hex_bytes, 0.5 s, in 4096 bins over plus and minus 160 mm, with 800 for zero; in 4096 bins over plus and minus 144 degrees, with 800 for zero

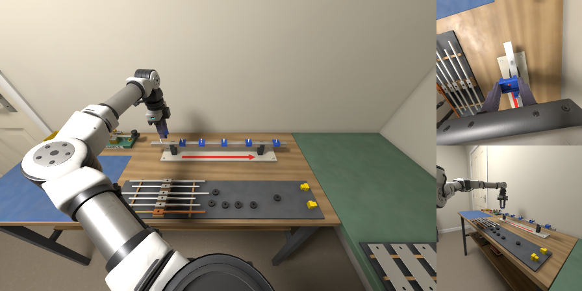R -237 416 550, 2 100 0, 1 0 100, 35. Base. Head 0 42. Camera 1368, 0 67 74, 100 0 0

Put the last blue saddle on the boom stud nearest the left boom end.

89C875870800800800C35800800800800800
